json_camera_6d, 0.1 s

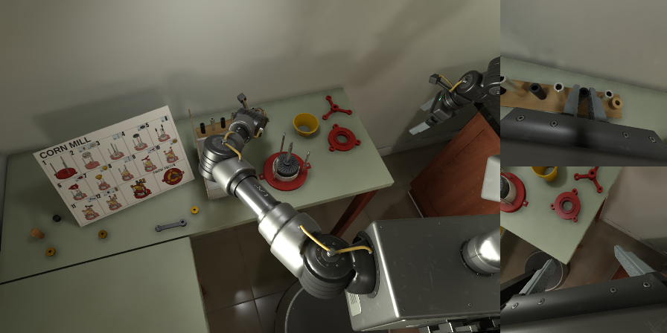R 573 -162 1140, -31 31 90, 53 -73 43, 110. L -28 -213 1339, -22 -33 92, 96 -22 15, 17. Base. Camera 1128, 2 -50 -87
{"right": {"position": [0.573, -0.162, 1.140], "rotation": [-0.790, -0.610, -0.066, 0.527, -0.730, 0.434], "gripper": 0.110}, "left": {"position": [-0.028, -0.213, 1.339], "rotation": [-0.154, -0.919, -0.362, 0.963, -0.221, 0.153], "gripper": 0.017}, "base": [0.000, 0.000, 0.000]}

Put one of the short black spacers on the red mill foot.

{"right": {"position": [0.573, -0.161, 1.140], "rotation": [-0.790, -0.610, -0.067, 0.527, -0.730, 0.434], "gripper": 0.110}, "left": {"position": [-0.024, -0.230, 1.309], "rotation": [-0.154, -0.919, -0.363, 0.963, -0.222, 0.152], "gripper": 0.008}, "base": [0.000, 0.000, 0.000]}
